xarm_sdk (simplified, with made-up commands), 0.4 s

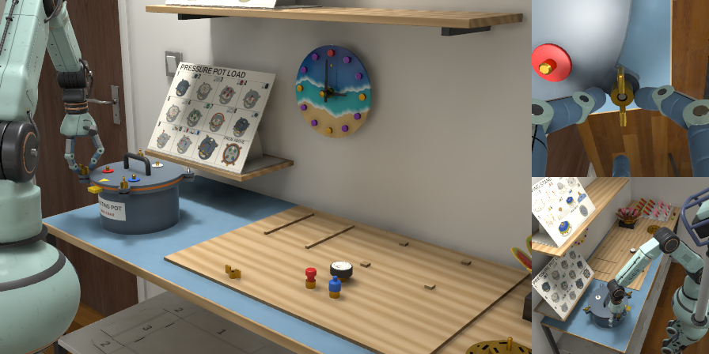R 372 347 164, 1 0 -100, -78 62 -1, 61, tips 0 -23 147, 19 11 147, -60 36 148. Base. Camera -556 -1195 658, 70 65 -29, 68 -74 0
arm.set_servo_cartesian([372.5, 347.5, 163.5, -179.5, 0.0, -128.5])
arm.set_gripper_position(363)
arm.move_thumb(0.0, -22.8, 146.8)
arm.move_index(19.4, 11.1, 147.0)
arm.move_middle(-59.9, 36.0, 147.8)
base.move(0.0, 0.0, 0.0)

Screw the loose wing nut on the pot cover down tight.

arm.set_servo_cartesian([382.6, 341.5, 164.0, -180.0, 0.7, -176.4])
arm.set_gripper_position(364)
arm.move_thumb(0.0, -22.7, 146.8)
arm.move_index(19.3, 11.1, 147.1)
arm.move_middle(-60.2, 36.4, 148.5)
base.move(0.1, 0.2, 0.0)
